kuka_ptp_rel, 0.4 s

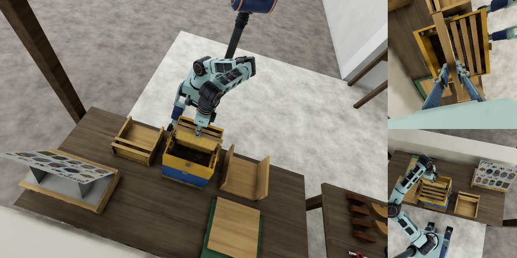R joints -57 54 -94 79 -125 -100 64, 535 99 449, 0 1 -100, -100 1 0, 21. Torso joints 361. Base. Camera 1046 104 1228, -55 -3 -83, -28 95 15

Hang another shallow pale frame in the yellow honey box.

PTP_REL {A1 -1.91, A2 3.91, A3 3.32, A4 8.40, A5 3.00, A6 7.81, A7 -3.44}
GRIP(0.3)
